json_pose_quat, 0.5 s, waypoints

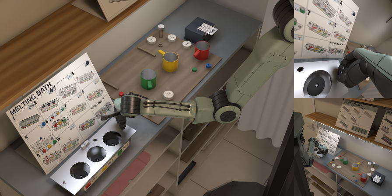R 628 -56 77, 1 0 -100, 22 -98 0, 15, tips 21 39 148, 33 73 149, 9 73 149, -14 52 67. Base. Camera 479 1080 1422, 3 -69 -72, -100 -4 0
{"arm": {"position": [0.628, -0.056, 0.077], "rotation": [0.002, 0.994, 0.111, 0.003], "gripper": 0.015, "thumb": [0.021, 0.039, 0.148], "index": [0.033, 0.073, 0.149], "middle": [0.009, 0.073, 0.149], "ring": [-0.014, 0.052, 0.067]}, "base": [0.000, 0.000, 0.000]}

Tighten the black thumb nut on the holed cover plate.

{"arm": {"position": [0.631, -0.057, 0.076], "rotation": [-0.001, 0.976, -0.219, -0.002], "gripper": 0.000, "thumb": [0.025, 0.082, 0.127], "index": [0.028, 0.054, 0.141], "middle": [0.006, 0.052, 0.138], "ring": [-0.014, 0.051, 0.067]}}
